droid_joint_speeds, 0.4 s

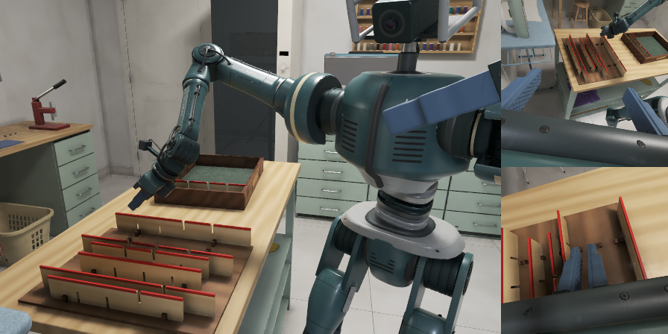R joints -38 119 9 119 50 -68 -55, 426 -488 142, 34 -59 -73, -88 -48 -1, 9. L joints 86 47 -42 75 -53 92 -43, 504 204 473, 6 -89 -46, -100 -7 0, 110. Torso joints 417. Base. Camera 837 311 523, -69 -65 -31, -69 72 0

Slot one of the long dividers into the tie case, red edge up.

[-0.44, 0.40, 0.40, -0.30, 0.26, 0.05, 0.13, 0.91, 0.00, 0.00, 0.00, 0.00, 0.00, 0.00, 0.00, 0.00, 0.000, 0.000, 0.000, 0.000]
